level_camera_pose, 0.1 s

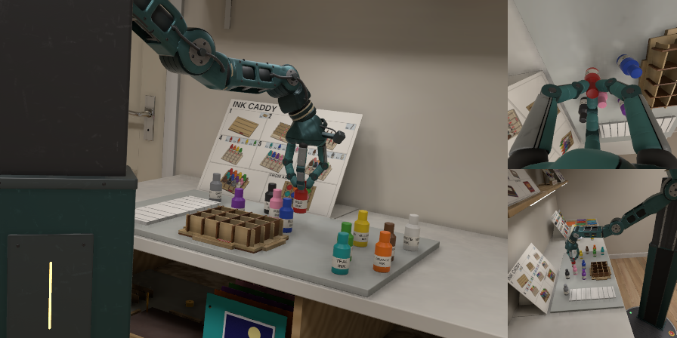R 134 289 1507, 0 100 0, -95 0 -30, 13, tips 0 -14 151, 13 7 152, -13 8 151. Base. Camera 405, 1 17 98, 100 -7 0
R533572627500600500405500470013t500500500i500500500m500500500 B500500500

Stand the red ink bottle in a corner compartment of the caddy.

R530563625500600500405500469019t500526483i468482473m532481474
